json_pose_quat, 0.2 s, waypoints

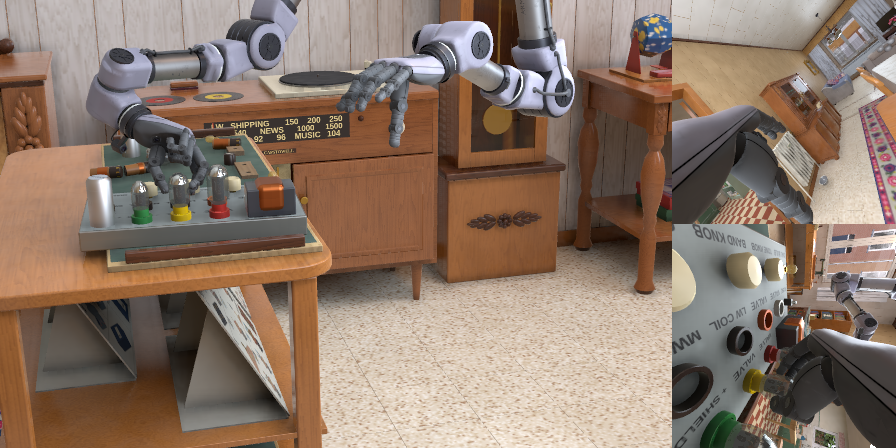R 565 -85 104, 40 67 -62, -87 49 -2, 29, tips 13 24 124, 22 67 125, 5 70 126, -12 42 56, -28 40 51. L 454 281 250, 59 4 -80, -80 5 -59, 96, tips 15 12 123, 26 -105 124, 5 -106 125, -16 -106 122, -40 -102 103. Base. Camera 1507 1339 573, -64 -70 -31, -73 68 -2
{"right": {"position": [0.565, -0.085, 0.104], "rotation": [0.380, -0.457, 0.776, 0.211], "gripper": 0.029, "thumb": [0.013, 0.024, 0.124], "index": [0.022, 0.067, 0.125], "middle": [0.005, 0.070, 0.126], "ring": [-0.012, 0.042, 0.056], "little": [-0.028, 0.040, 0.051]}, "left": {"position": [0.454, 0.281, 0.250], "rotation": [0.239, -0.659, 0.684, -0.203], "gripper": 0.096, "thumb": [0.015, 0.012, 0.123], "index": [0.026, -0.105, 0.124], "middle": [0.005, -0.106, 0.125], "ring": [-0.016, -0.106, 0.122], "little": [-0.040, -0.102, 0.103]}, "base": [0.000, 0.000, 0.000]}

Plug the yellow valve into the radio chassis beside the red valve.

{"right": {"rotation": [0.380, -0.456, 0.777, 0.211], "thumb": [0.013, 0.025, 0.124], "index": [0.022, 0.068, 0.125], "middle": [0.005, 0.070, 0.125], "ring": [-0.011, 0.042, 0.056], "little": [-0.027, 0.039, 0.051]}, "left": {"position": [0.455, 0.282, 0.250]}}
